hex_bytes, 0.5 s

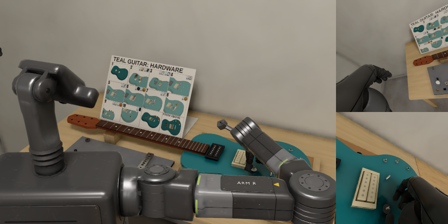R 275 745 888, -1 100 0, 72 1 69, 16, tips 16 25 106, 17 68 107, 7 43 74, -10 40 66, -22 39 59. L -527 356 920, 1 100 1, -1 1 -100, 96, tips 15 12 123, 21 -106 124, 4 -106 125, -13 -107 122, -28 -104 102. Base. Camera 817, -1 51 86, 100 2 0

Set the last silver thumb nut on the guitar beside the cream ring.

ACF6DB6897917DA5FCD0580C7FF7FD80281B8008008008008008008008008008007FD7FF801800800800000800800800800800800800800800800800800800800800800800800
